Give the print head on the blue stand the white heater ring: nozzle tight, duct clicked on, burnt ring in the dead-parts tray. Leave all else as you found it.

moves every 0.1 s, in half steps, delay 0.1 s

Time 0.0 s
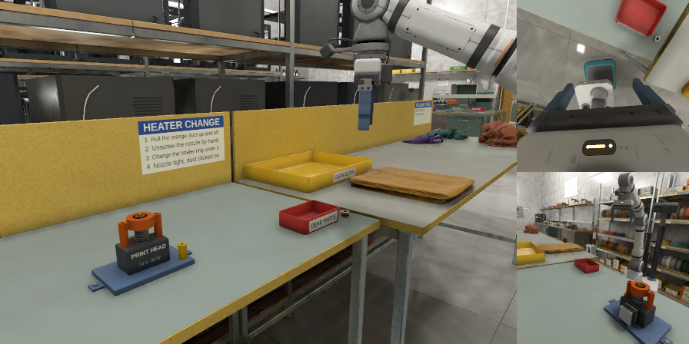C513 R554516430500600500535500594110e623504388

hold
R492500501500502502500
R480502500502504504500
R458506502505506506500
R432508503505508510500
R410512505505512514500
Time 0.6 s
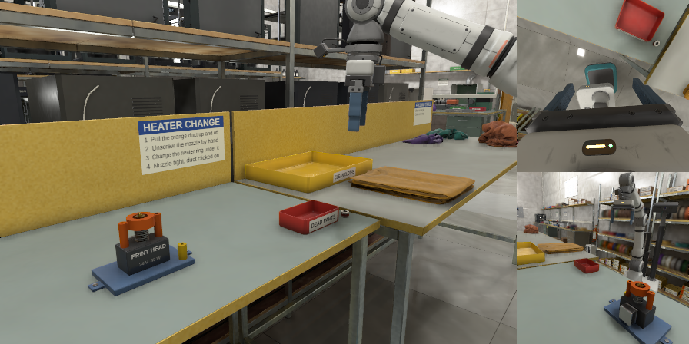C513 R549516430498600502538499593110e621505389

R398514504508514515500
R400514504508514515500
R406512503505512514500
R426508503503510512500
R450506503503506510500
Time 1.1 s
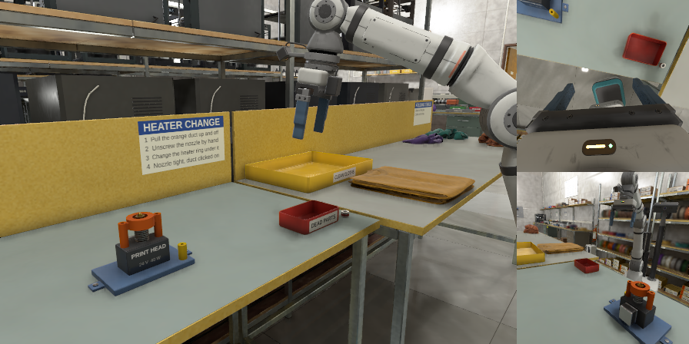C513 R522520431486599509549499587110e606508394

R476502502503504506500
R492500501
R498500500500500502500
hold
hold
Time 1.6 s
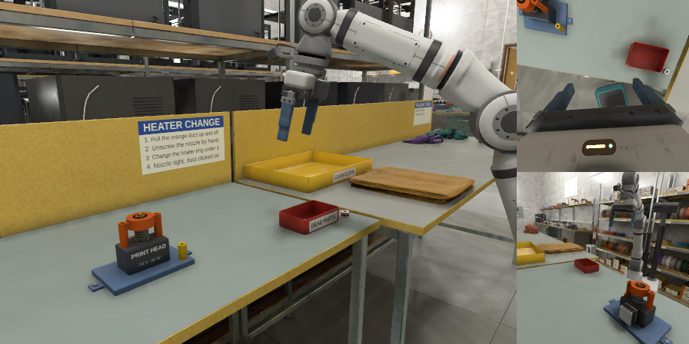C513 R517521432482598511551500586110e603509395

hold
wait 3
Re506486497
Re512478495
Re514472495
R500502500e516470494
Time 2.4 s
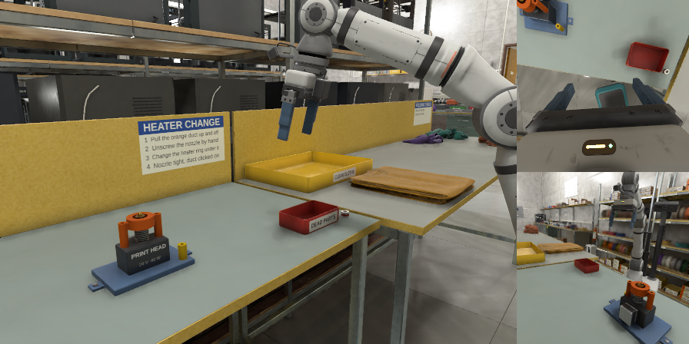C513 R517520432482598511551500586110e604507394

Re515464492
Re517462492
Re515458492
Re515456492
R500500500e516454494
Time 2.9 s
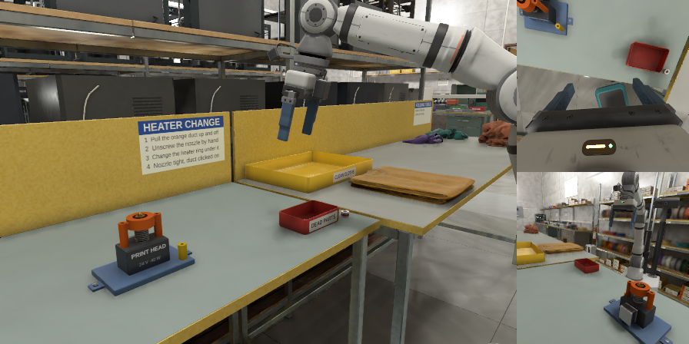C513 R517521432482598511551500586110e608498392

Re514454495
Re512454495
Re512456495
Re510456495
Re508456497
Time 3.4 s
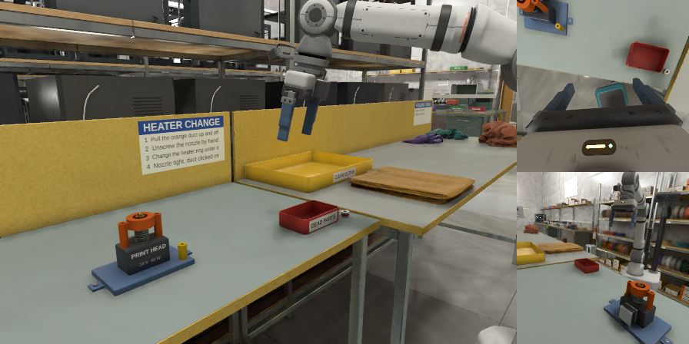C513 R517521432482598511551500586110e612486391

R498500500e506456497
Re506456497
Re506456497
Re506456497
Re504458498
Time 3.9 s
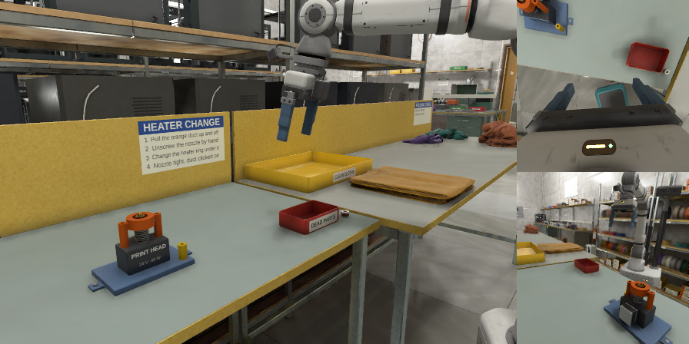C513 R517521432482598511551500586110e614474390

R500498500e502464500
Re502472500
Re500478500
hold
Re500488500
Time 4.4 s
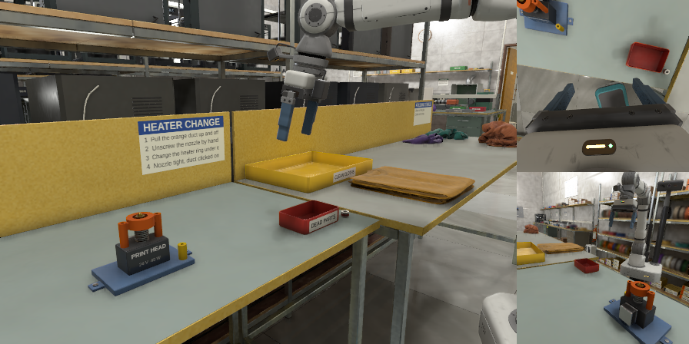C513 R517521432482598511551500586110e614465390

hold
hold
hold
hold
hold
B504500503
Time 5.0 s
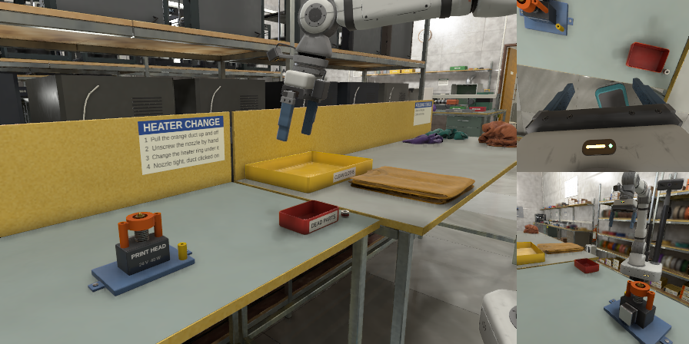C513 R517521432482598511551500586110e614464390

B512500509
B522500517
B531501527
B538501536
R500498498 B543502542
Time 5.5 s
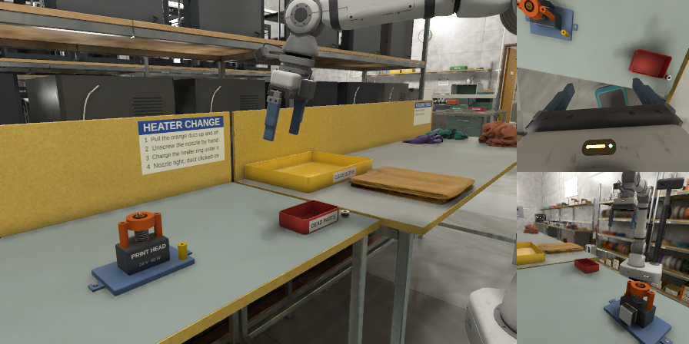C513 R508521431482598510549500587110e606463392

B546503545
R498500498 B547503546
B545504544
B540504540
B533505532
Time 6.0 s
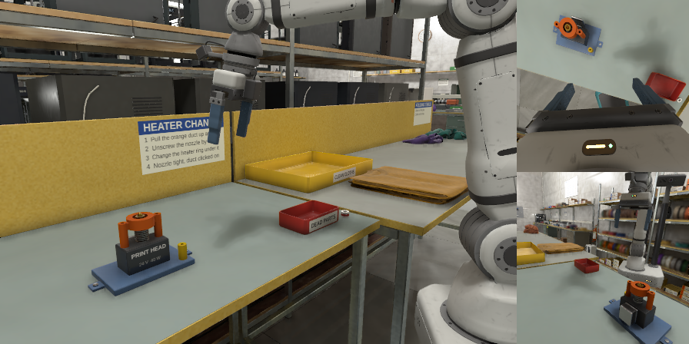C513 R480521422481598508538500592110e582463395

B524506519
B514507505
R502498504
hold
R504498500
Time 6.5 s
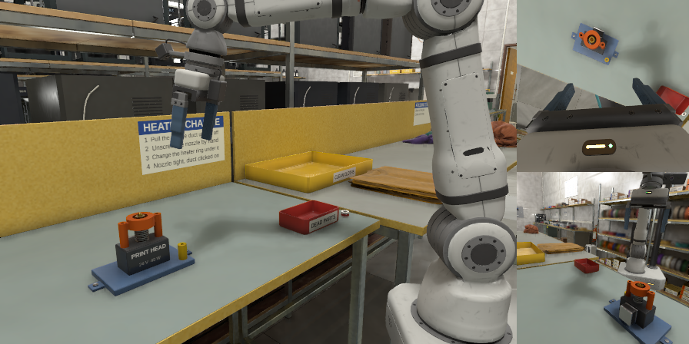C513 R467521414480598506531500595110e571464395

hold
hold
hold
R492508499498506498500 B500500500
R481518496496514496500
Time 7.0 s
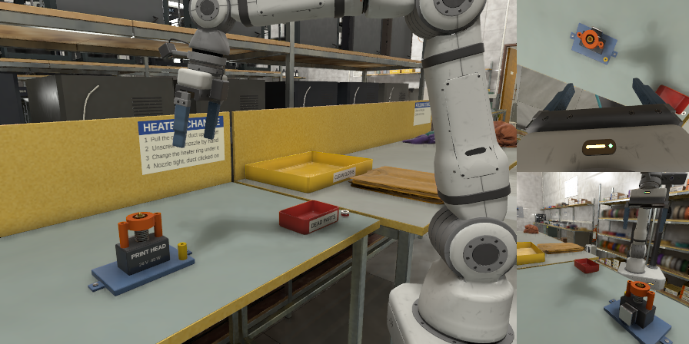C513 R467520415480598506531500595110e571463395

R463536494493522493500
R447550493493528489500
R433564491493532487500
R429568489491534487500
R435564488491532489500
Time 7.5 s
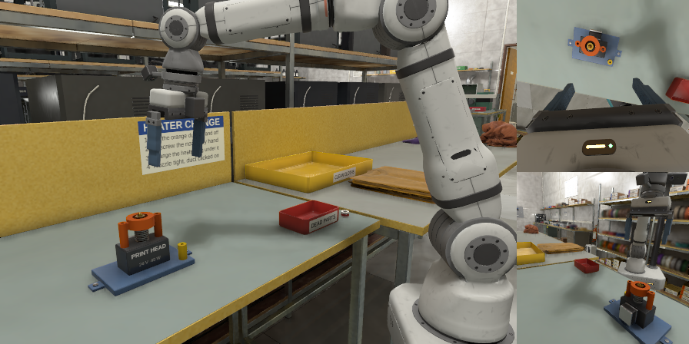C513 R457531413489599504551502586110e556468397

R441558490493530489500
R459542492497524490500
R473526495497516492500
R490508499498508496500
hold
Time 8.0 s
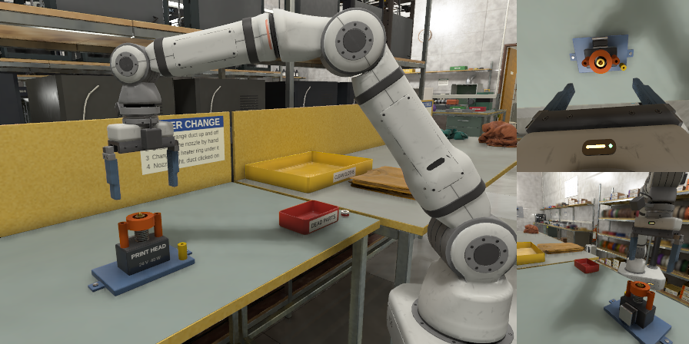C513 R443544410500600500570500571110e536479399

hold
R502500500
hold
hold
hold
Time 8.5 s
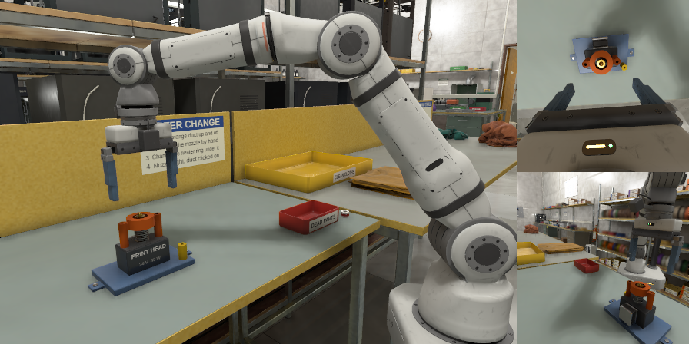C513 R443545411500600500571500571110e535479399

R494508505
R487522511
R478546520
R474564523
R481570516
R493566507
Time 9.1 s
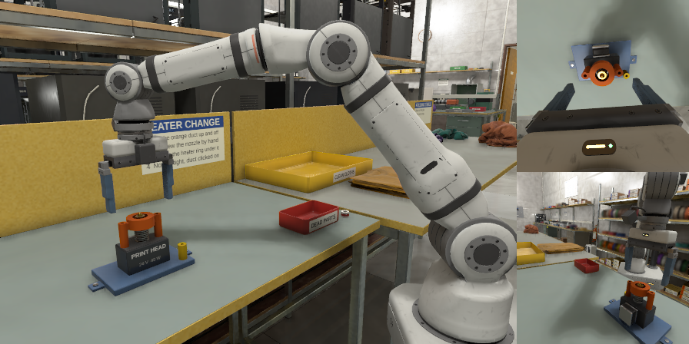C513 R440552414500600500571500571110e530483401

R500550502
R500532502
R500514500
R500504500
hold
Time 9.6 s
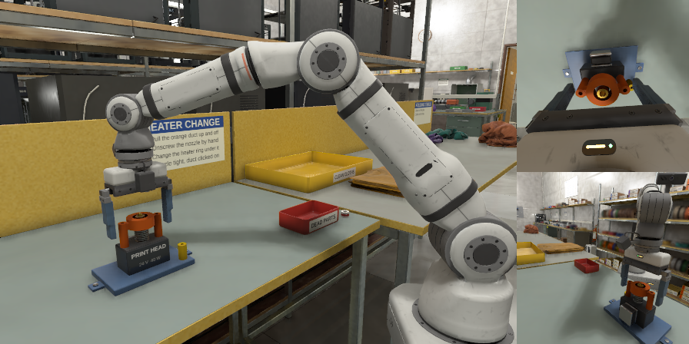C513 R438565415500600500571500571110e528485401

R500500500500500500460
R500500500500500500460
R500498500500500500460
R502498500500500500460
R502500500500500500460
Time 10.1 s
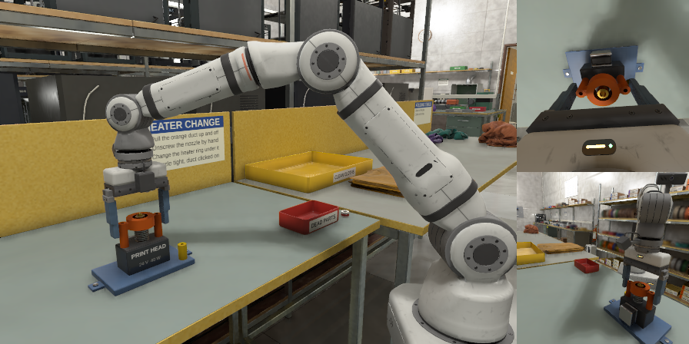C513 R438565415500600500571500571092e528485401

R500500500500500500490
R500500500500500500490
R502500500500500500490
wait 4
R500494500
R500486500
R502478500
R502470500
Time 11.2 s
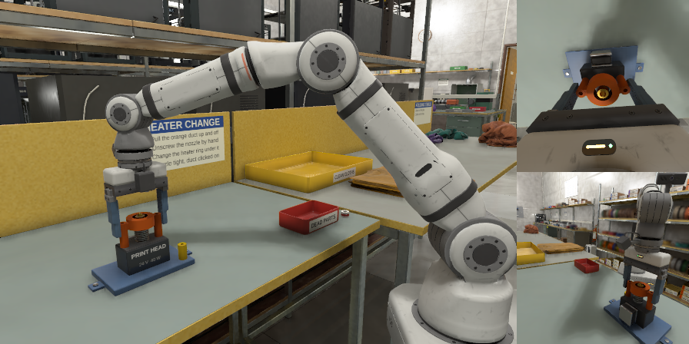C513 R438565415500600500571500571089e528485401

R502462500
R500478500
R500482500
R500480500
R502480500
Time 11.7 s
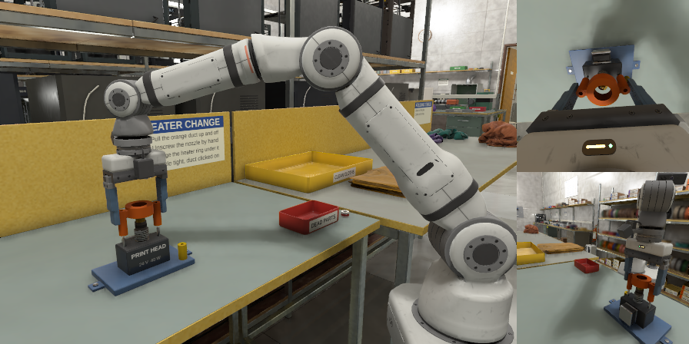C513 R438558415500600500571500571089e529484401

R500486500
R500492500
hold
hold
R507500493
R518500482
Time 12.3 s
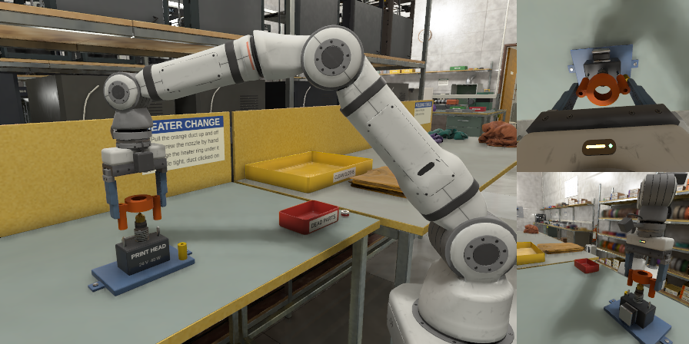C513 R438556415500600500571500571089e529484401

R535498464
R549498451
R560504440
R564514437
R555538444
